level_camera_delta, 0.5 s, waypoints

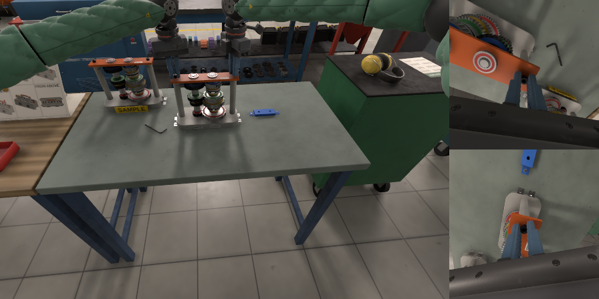R 33 367 745, -1 100 0, 55 1 -84, 12. L -176 367 724, 0 100 0, -95 0 -31, 12. Base. Head -6 45. Camera 580, 0 72 69, 100 0 0

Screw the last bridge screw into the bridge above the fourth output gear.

R500499499500577499511 L497499501501577500511 B500500500
